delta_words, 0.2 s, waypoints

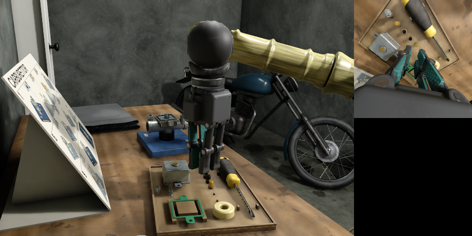R 59 265 593, -1 100 -1, 64 0 -77, 17. Camera 1164, 0 28 96, 100 -1 0

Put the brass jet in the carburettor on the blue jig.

R down 4 tipaway 0
